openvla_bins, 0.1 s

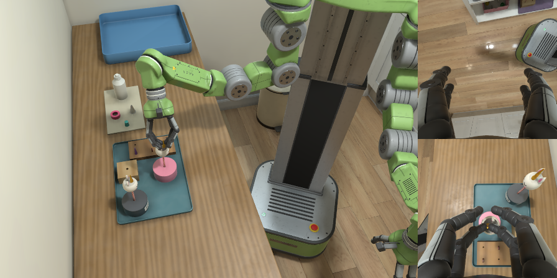R -145 13 1202, 10 93 34, -97 16 -15, 13, tips 19 -14 146, 18 15 147, -18 8 146, -18 -8 146. L 527 366 1092, -5 66 75, -5 -75 66, 126, tips 18 74 147, 18 -74 147, -18 -74 147, -18 74 147. Base. Camera 1106, 0 -65 -76

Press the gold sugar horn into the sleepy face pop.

128 127 127 128 128 128 26 128 128 128 128 128 128 128 128 128 128 128 128 128 128 128 128 128 128 255 128 128 128 128 128 128 128 128 128 128 128 128 128 128 128
